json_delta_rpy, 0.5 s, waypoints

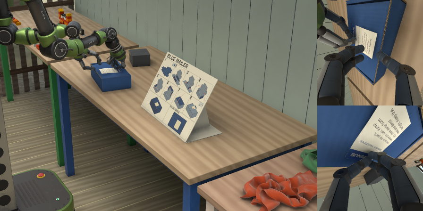R 601 -10 95, 22 54 -82, -50 78 38, 0, tips 0 -6 144, 12 5 145, -12 3 146. L 483 14 118, 69 -12 -71, -70 13 -71, 24, tips 0 21 145, 12 -20 146, -12 -20 147. Base. Camera -510 -2223 995, 48 77 -42, 85 -53 0

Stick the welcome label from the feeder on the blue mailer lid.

{"right": {"position": {"x": -25.3, "y": 3.8, "z": -8.3}, "rotation": {"roll": -0.5, "pitch": 0.2, "yaw": 0.0}, "thumb": {"thumb_x": 0.0, "thumb_y": 0.9, "thumb_z": 0.1}, "index": {"index_x": 0.0, "index_y": -2.9, "index_z": -0.4}, "middle": {"middle_x": 0.0, "middle_y": -0.2, "middle_z": 0.0}}, "left": {"position": {"x": -15.8, "y": 95.4, "z": 29.3}, "thumb": {"thumb_x": 0.0, "thumb_y": -0.3, "thumb_z": -0.1}, "index": {"index_x": 0.0, "index_y": 0.4, "index_z": -0.1}, "middle": {"middle_x": 0.0, "middle_y": -0.1, "middle_z": 0.0}}, "base": {"forward": 0.1, "left": 0.0, "turn_left": 0.0}}
